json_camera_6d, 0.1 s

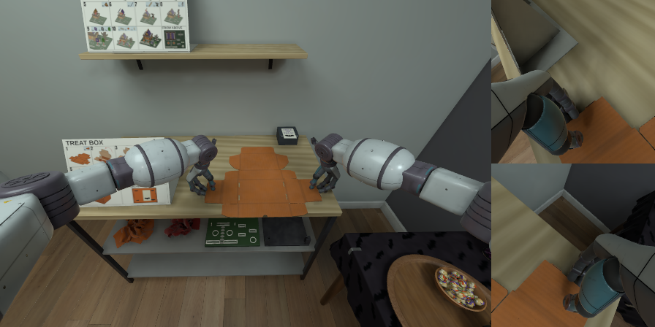R 337 110 912, -38 74 55, 91 20 36, 26, tips 21 36 154, 30 82 155, 5 82 155. L -177 118 903, 39 72 57, 92 -23 -33, 25, tips 21 -36 153, 29 -81 155, 5 -83 155. Base. Camera 707, 0 -76 -65
{"right": {"position": [0.337, 0.110, 0.912], "rotation": [-0.160, -0.644, 0.748, 0.910, 0.198, 0.364], "gripper": 0.026, "thumb": [0.021, 0.036, 0.154], "index": [0.030, 0.082, 0.155], "middle": [0.005, 0.082, 0.155]}, "left": {"position": [-0.177, 0.118, 0.903], "rotation": [0.107, -0.654, 0.749, 0.916, -0.229, -0.330], "gripper": 0.025, "thumb": [0.021, -0.036, 0.153], "index": [0.029, -0.081, 0.155], "middle": [0.005, -0.083, 0.155]}, "base": [0.000, 0.000, 0.000]}

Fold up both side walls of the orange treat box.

{"right": {"position": [0.335, 0.115, 0.907], "rotation": [-0.164, -0.639, 0.752, 0.903, 0.210, 0.375], "gripper": 0.010, "thumb": [0.021, 0.036, 0.154], "index": [0.030, 0.075, 0.154], "middle": [0.006, 0.074, 0.153]}, "left": {"position": [-0.169, 0.121, 0.900], "rotation": [0.110, -0.650, 0.752, 0.911, -0.237, -0.338], "gripper": 0.010, "thumb": [0.022, -0.035, 0.153], "index": [0.029, -0.079, 0.154], "middle": [0.007, -0.070, 0.150]}, "base": [0.000, 0.000, 0.000]}
